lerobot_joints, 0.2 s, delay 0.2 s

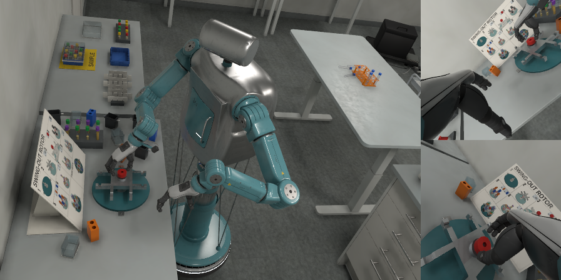R joints 48 2 -64 93 7 -91 62, 476 45 119, 2 0 -100, 100 5 2, 48, tips 15 15 124, 21 78 126, 4 78 126. L joints -7 59 16 130 63 -75 9, 380 352 204, 0 0 -100, -94 34 0, 96, tips 15 10 124, 21 -102 125, 4 -103 125. Torso joints 404. Base. Camera 894 1137 1329, -46 -61 -64, -87 47 18
{"right_j1.pos": 47.6, "right_j2.pos": 2.4, "right_j3.pos": -63.9, "right_j4.pos": 92.6, "right_j5.pos": 7.2, "right_j6.pos": -91.2, "right_j7.pos": 61.8, "right_grip.pos": 50, "right_thumb_x.pos": 15.0, "right_thumb_y.pos": 15.1, "right_thumb_z.pos": 124.4, "right_index_x.pos": 21.4, "right_index_y.pos": 77.9, "right_index_z.pos": 125.6, "right_middle_x.pos": 4.5, "right_middle_y.pos": 78.4, "right_middle_z.pos": 125.6, "left_j1.pos": -6.6, "left_j2.pos": 59.3, "left_j3.pos": 16.0, "left_j4.pos": 130.1, "left_j5.pos": 62.7, "left_j6.pos": -75.0, "left_j7.pos": 8.7, "left_grip.pos": 100, "left_thumb_x.pos": 15.1, "left_thumb_y.pos": 9.6, "left_thumb_z.pos": 123.8, "left_index_x.pos": 21.4, "left_index_y.pos": -102.4, "left_index_z.pos": 125.3, "left_middle_x.pos": 4.3, "left_middle_y.pos": -103.1, "left_middle_z.pos": 125.5, "t1.pos": 404.5, "forward.pos": 0.0, "left.pos": 0.0, "turn_left.pos": 0.0}

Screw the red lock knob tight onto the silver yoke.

{"right_j1.pos": 53.9, "right_j2.pos": 13.3, "right_j3.pos": -65.8, "right_j4.pos": 92.0, "right_j5.pos": 39.0, "right_j6.pos": -65.8, "right_j7.pos": 20.3, "right_grip.pos": 50, "right_thumb_x.pos": 15.0, "right_thumb_y.pos": 14.9, "right_thumb_z.pos": 124.4, "right_index_x.pos": 21.4, "right_index_y.pos": 78.0, "right_index_z.pos": 125.6, "right_middle_x.pos": 4.5, "right_middle_y.pos": 78.5, "right_middle_z.pos": 125.5, "left_j1.pos": -6.7, "left_j2.pos": 59.3, "left_j3.pos": 15.8, "left_j4.pos": 130.0, "left_j5.pos": 62.5, "left_j6.pos": -74.9, "left_j7.pos": 8.7, "left_grip.pos": 100, "left_thumb_x.pos": 15.2, "left_thumb_y.pos": 9.5, "left_thumb_z.pos": 123.9, "left_index_x.pos": 21.4, "left_index_y.pos": -102.4, "left_index_z.pos": 125.3, "left_middle_x.pos": 4.4, "left_middle_y.pos": -103.6, "left_middle_z.pos": 125.5, "t1.pos": 405.1, "forward.pos": -0.2, "left.pos": 0.1, "turn_left.pos": 0.0}
